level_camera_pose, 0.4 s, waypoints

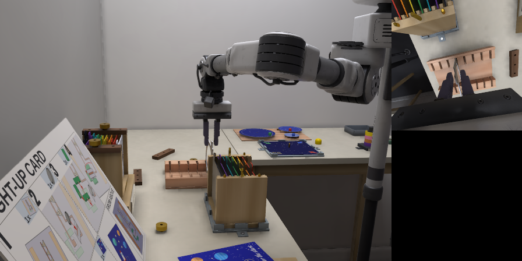R 50 312 1139, 0 100 -1, -100 0 -9, 18. Base. Camera 454, 0 24 97, 100 -1 0
R513578535500600499400500491018 B500500500

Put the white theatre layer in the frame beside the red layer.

R513579535500600499400500491018
